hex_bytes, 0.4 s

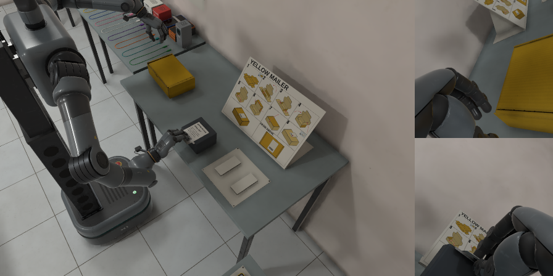R -92 1046 822, 73 43 54, 34 -90 26, 0, tips 17 40 123, 24 54 125, 6 54 124, -13 52 122. L -249 973 1411, 12 99 -4, -95 13 28, 30, tips 17 -24 124, 26 -70 125, 6 -70 125, -15 -70 121. Base. Camera 1125, 1 79 61, 100 -1 0

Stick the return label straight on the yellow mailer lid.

7FB903788800800800FFF8008008008008008008008008008007F57F2800800800800800800B0B800800800800800800800800800800800800800800800
